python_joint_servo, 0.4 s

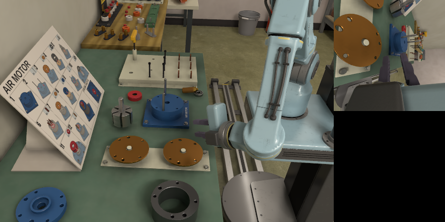R joints -58 40 10 113 -96 95 47, 391 311 67, 68 -59 -44, 20 -42 88, 23. Torso joints 482. Base. Camera 447 932 574, 4 -81 -58, -100 -7 2
arm.servo_j([-1.004, 0.694, 0.169, 1.977, -1.668, 1.650, 0.823])
arm.gripper.move(0.023)
torso.move(0.482)
base.move(0.000, 0.000, 0.000)

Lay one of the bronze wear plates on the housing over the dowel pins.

arm.servo_j([-1.217, 0.866, 0.071, 1.913, -1.843, 1.777, 0.691])
